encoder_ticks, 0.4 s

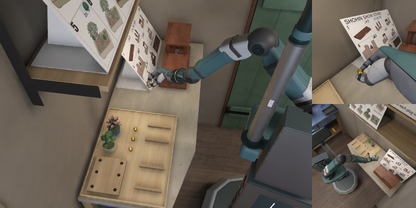R joints -82 42 104 -24 63, 113 684 997, -46 61 -65, 80 60 -1, 4, tips 16 33 124, 16 61 125, 7 45 62. Torso joints 684. Base. Camera -757 280 2010, 58 25 -77, 39 -92 0
1110,2528,3226,1772,2769,4,16,33,124,16,61,125,7,45,62,684,0,0,2048

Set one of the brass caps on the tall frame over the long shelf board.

1196,2472,3195,1862,2766,0,16,45,120,17,49,121,7,45,62,684,0,0,2048
